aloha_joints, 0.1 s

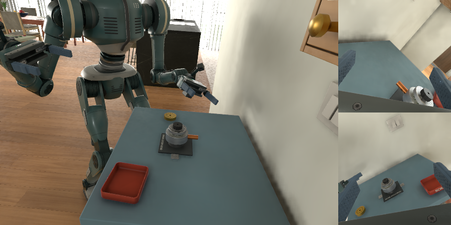R joints -10 21 50 130 -83 73 -29, 379 -347 270, 82 56 -7, 54 -82 -19, 110. L joints 0 1 -15 112 -2 -26 -153, 547 102 129, 97 -25 -8, -20 -89 41, 110. Torso joints 350. Base. Camera 1027 -450 431, -69 56 -46, 61 79 6
[0.002, 0.025, -0.268, 1.948, -0.034, -0.451, -2.665, 1.00, -0.174, 0.368, 0.869, 2.268, -1.453, 1.278, -0.510, 1.00, 0.350, 0.000, 0.000, 0.000]

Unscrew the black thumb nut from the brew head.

[0.002, 0.025, -0.267, 1.948, -0.034, -0.451, -2.664, 1.00, -0.174, 0.367, 0.868, 2.270, -1.455, 1.277, -0.510, 1.00, 0.350, -0.009, -0.033, 0.048]
